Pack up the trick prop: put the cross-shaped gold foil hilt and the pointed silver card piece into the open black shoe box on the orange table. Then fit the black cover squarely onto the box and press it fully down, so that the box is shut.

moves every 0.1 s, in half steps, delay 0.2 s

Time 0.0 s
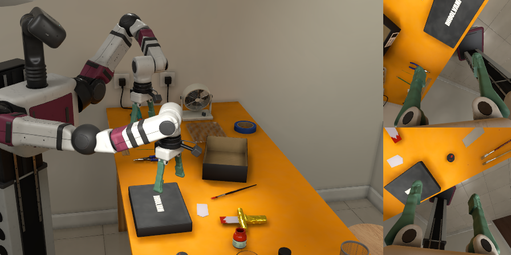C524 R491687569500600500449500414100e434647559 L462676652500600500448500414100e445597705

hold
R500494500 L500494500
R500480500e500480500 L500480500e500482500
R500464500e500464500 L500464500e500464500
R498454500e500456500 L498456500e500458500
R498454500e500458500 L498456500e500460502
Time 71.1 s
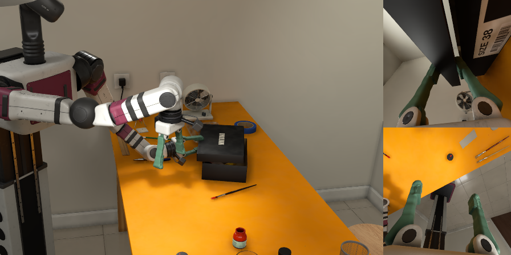C524 R491667569500600500449500414100e434628559 L517723717591493541506600504031e422688701

L498514500
hold
hold
L501502504
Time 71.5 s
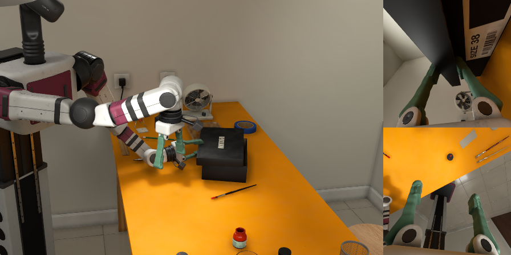C524 R491667569500600500449500414100e434628559 L517726717591492541506600504031e424689699

L501502506
L500500508
L500500508
L501502506
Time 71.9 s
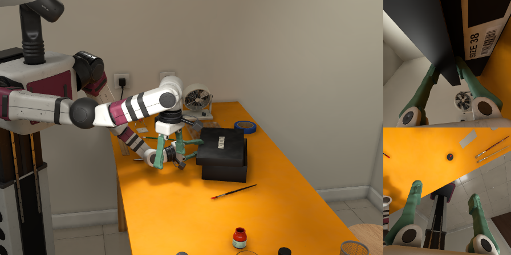C524 R491667569500600500449500414100e434628559 L517726718591493541506600504031e425689700

L500504502498500501500
L500504500
L500504500498500501500
L500506500496500501500
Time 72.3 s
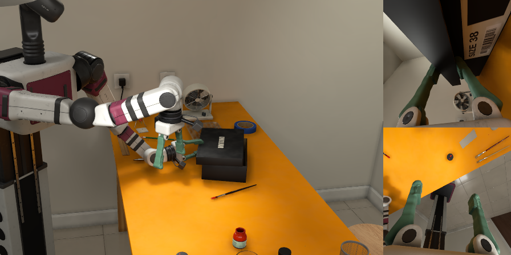C524 R491667569500600500449500414100e434628559 L517727719591493541506600503031e425689700

L500506500496500499520
hold
hold
L500500500500500502500
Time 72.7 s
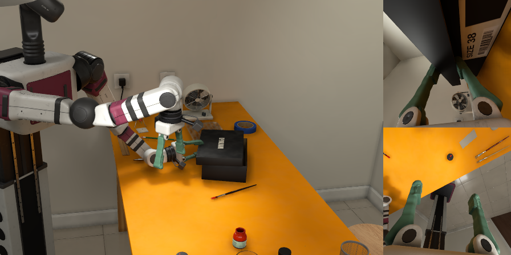C524 R491667569500600500449500414100e434628559 L517728719591494541507600500031e425689699

hold
hold
hold
hold
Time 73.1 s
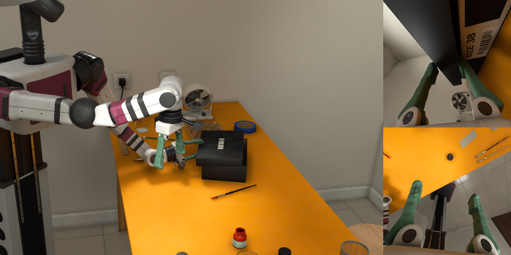C524 R491667569500600500449500414100e434628559 L517728719591495541506600500051e425689700

hold
L500506500499500506500
L500516500497500512500
L500520502497500514500
L500522500496500516500
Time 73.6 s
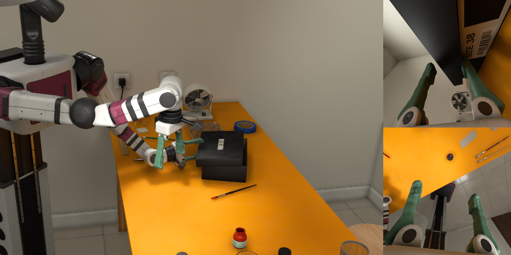C524 R491667569500600500449500414100e434628559 L517729719591498541503600499052e425689700

L500520500497500514500
L496516501495500511500
L484508504
L473502510500500502500
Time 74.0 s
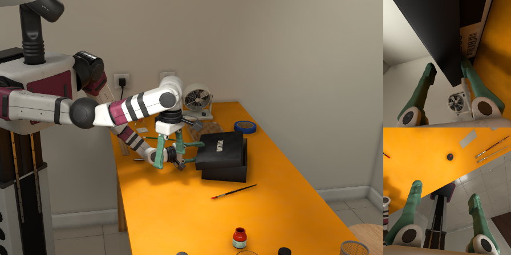C524 R491667569500600500449500414100e434628559 L517734719591508541493600496052e423689701

L468500511
L471498509
L483500504
L496500501
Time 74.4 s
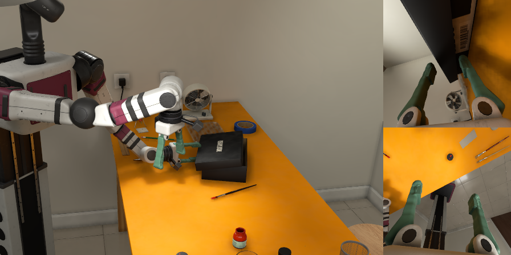C524 R491667569500600500449500414100e434628559 L512734721591511541490599496052e418688703

L500500500
hold
L500498502
L502490509500500502500
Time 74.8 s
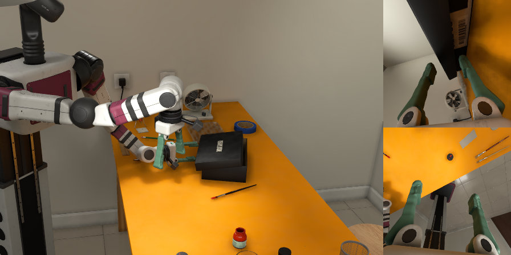C524 R491667569500600500449500414100e434628559 L510734721591511541490599496052e417688704

L505484514499500504500
L505482514499500504500
L505484512499500504500
L511490507
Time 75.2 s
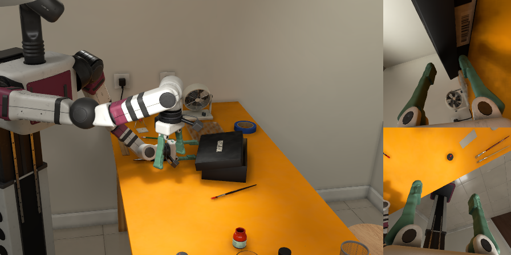C524 R491667569500600500449500414100e434628559 L511732723590512541489599495052e417686706

L514496501
L517498498
L519500498
L519500498
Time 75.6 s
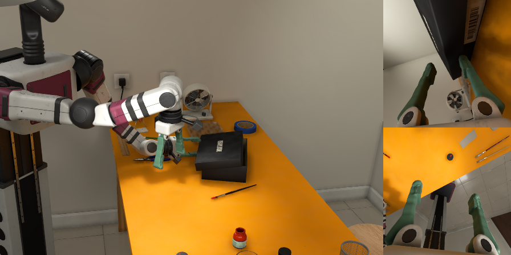C524 R491667569500600500449500414100e434628559 L514730724590514541487599495052e418685707

L519500498
L517498498
L513500499
L508504500
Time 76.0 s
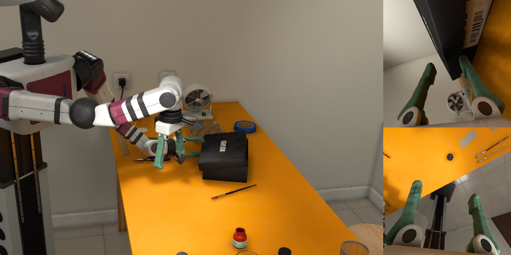C524 R491667569500600500449500414100e434628559 L518730724590514541487599495052e422686706

L504506499
L502508499
L502508499
L502508500
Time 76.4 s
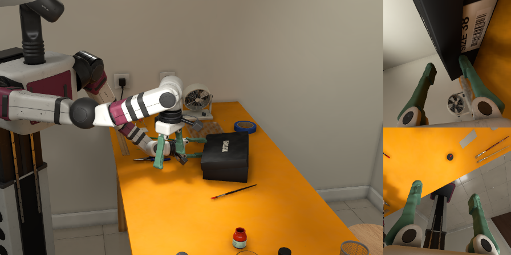C524 R491667569500600500449500414100e434628559 L519731724590514541487599495052e424686705

L502506500
L504496499
L504488499
L506484499
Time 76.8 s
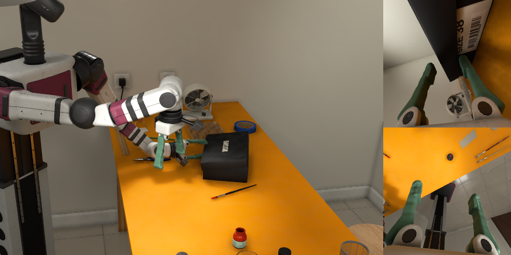C524 R491667569500600500449500414100e434628559 L520733724590514541487599495052e425686704

L506482499
L506484501
L504488501
L502494500
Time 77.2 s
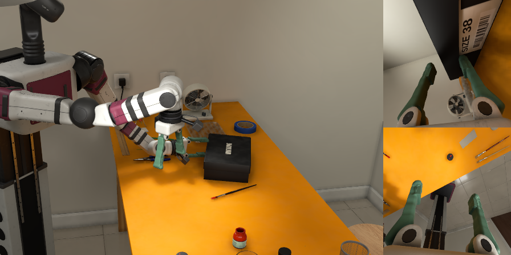C524 R491667569500600500449500414100e434628559 L522729724590514541487599495052e425685705

L499498498
L490502500
L481504502
L481492502
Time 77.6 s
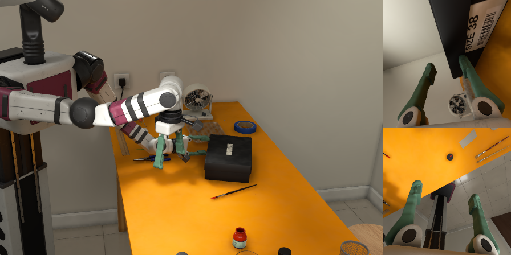C524 R491667569500600500449500414100e434628559 L522728724590514541487599495052e424685706

L487478501
L492460500
L494446499
L498450500
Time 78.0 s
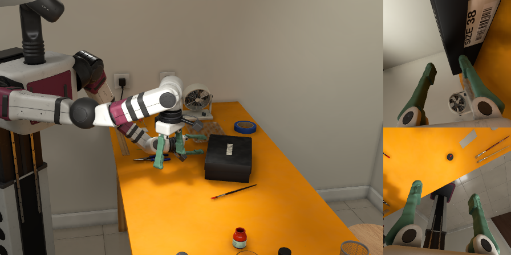C524 R491667569500600500449500414100e434628559 L518724724590514541487599495052e419683709

L498464500
L500482500
hold
hold
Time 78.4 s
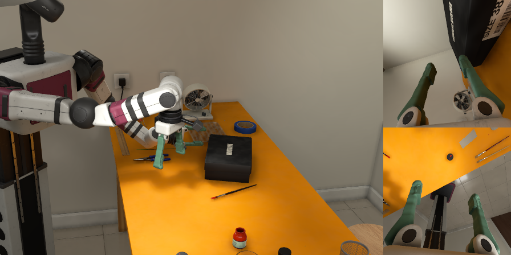C524 R491667569500600500449500414100e434628559 L517716724590514541487599495052e416680713

hold
L511488499498494500500
L526474496498488501497
L541468494497482503500
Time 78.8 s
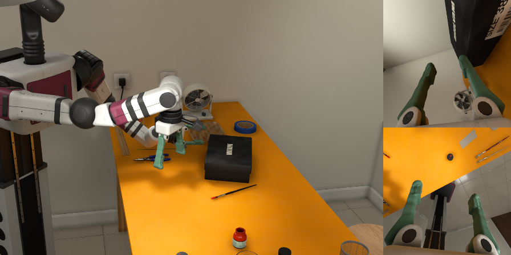C524 R491667569500600500449500414100e434628559 L519715724590514542487599494052e417681713

L549468492494478507494
L551476492493478511500
L552486490491480512500
L556500491487482517500
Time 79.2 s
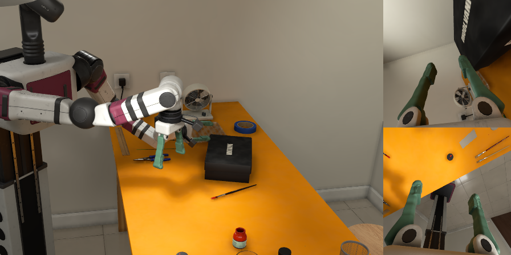C524 R491667569500600500449500414100e434628559 L527709723583519553485598489046e427683707

L560514490485484521500
L561526488482488522500
L554536489482494522500
L540536497488498516500
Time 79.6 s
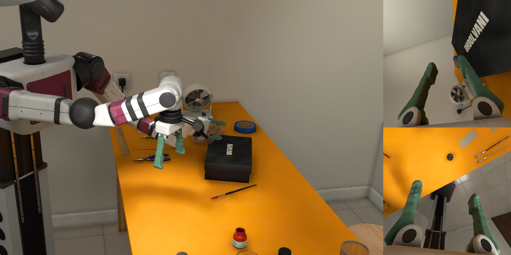C524 R491667569500600500449500414100e434628559 L540710721572535560473594477046e444683697

L525530506494498507500
L514526510
L510522509
L505512505
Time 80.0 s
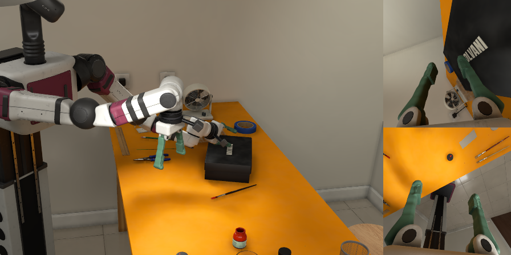C524 R491667569500600500449500414100e434628559 L549717721567547558465588469046e453681691

hold
hold
hold
hold
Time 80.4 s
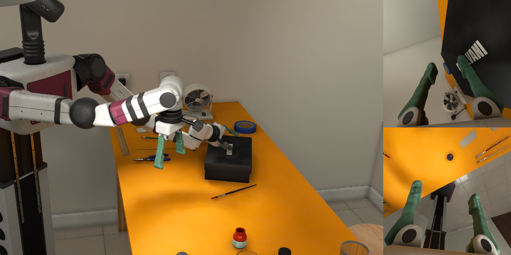C524 R491667569500600500449500414100e434628559 L549720722567547558465588469046e454681689

L500500500
L500504500
L500506500
L498506500500500502500
L499506498
L500506498
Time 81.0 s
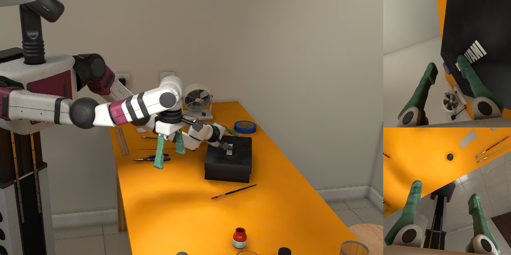C524 R491667569500600500449500414100e434628559 L549721722567547558465588469046e454681689

L500506500
L500510500
L500512500
L500514500
